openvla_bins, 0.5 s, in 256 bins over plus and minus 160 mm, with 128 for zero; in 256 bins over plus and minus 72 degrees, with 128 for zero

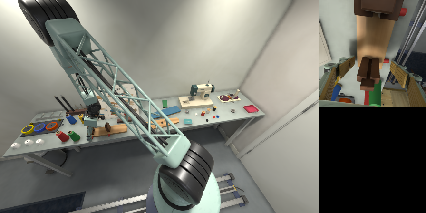R -587 224 940, -40 70 59, 18 69 -70, 122. Base. Camera 850, 0 -71 -70

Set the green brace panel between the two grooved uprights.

169 106 118 128 128 128 177 128 128 128
